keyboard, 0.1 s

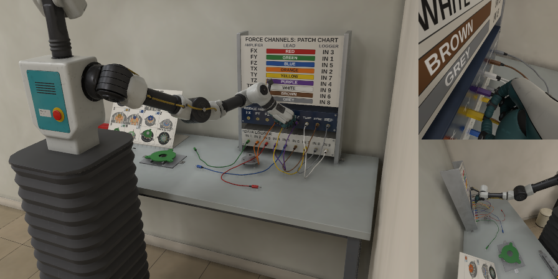R 311 568 1577, 14 88 46, 90 8 -44, 0, tips 18 35 106, 20 51 108, 6 45 63, -10 43 56, -22 42 51. Base. Camera 736, -2 36 93, 100 5 0

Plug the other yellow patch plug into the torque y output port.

-
